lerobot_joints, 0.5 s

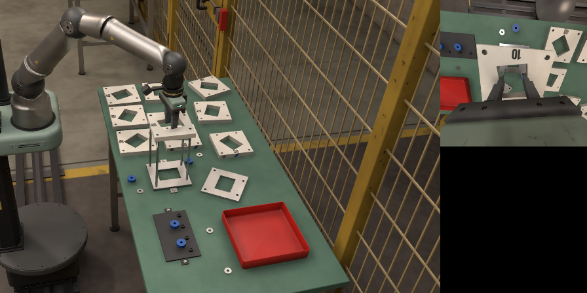R joints 40 32 -4 69 2 79 -54, 479 -401 232, 0 0 -100, -17 99 0, 40. Torso joints 484. Base. Camera 103 -1815 1281, 29 74 -61, 95 -30 10
{"j1.pos": 39.9, "j2.pos": 32.1, "j3.pos": -4.2, "j4.pos": 68.9, "j5.pos": 2.3, "j6.pos": 79.1, "j7.pos": -53.5, "grip.pos": 36, "t1.pos": 484.4, "forward.pos": 0.0, "left.pos": 0.0, "turn_left.pos": 0.0}

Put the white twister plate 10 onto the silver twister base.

{"j1.pos": 39.8, "j2.pos": 32.3, "j3.pos": -4.2, "j4.pos": 70.2, "j5.pos": 2.3, "j6.pos": 77.7, "j7.pos": -53.5, "grip.pos": 46, "t1.pos": 484.5, "forward.pos": 0.0, "left.pos": 0.0, "turn_left.pos": 0.0}
